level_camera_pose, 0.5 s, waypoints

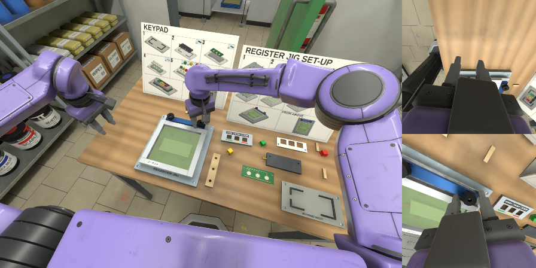R -3 508 387, 0 100 0, 93 0 38, 42. L -324 438 317, 0 100 0, 43 0 90, 36. Base. Head 8 57. Camera 1450, 0 84 54, 100 0 0
R499627347500600500593500538042 L419609329500600500543500590036 B500500500 E500500

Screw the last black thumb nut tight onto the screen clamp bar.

R499627347500600500493500600042
